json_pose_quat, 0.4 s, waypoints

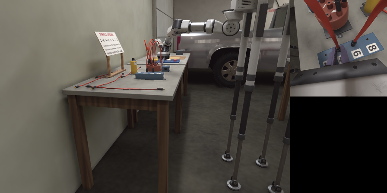R 754 -230 866, 12 68 -72, 99 -17 1, 14. Base. Camera 450 1411 1102, 26 -92 -31, -96 -26 -3
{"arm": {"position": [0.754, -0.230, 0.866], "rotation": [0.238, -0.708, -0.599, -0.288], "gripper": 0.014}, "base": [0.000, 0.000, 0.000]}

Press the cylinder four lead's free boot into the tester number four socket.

{"arm": {"position": [0.755, -0.231, 0.867], "rotation": [0.235, -0.709, -0.599, -0.288], "gripper": 0.024}}
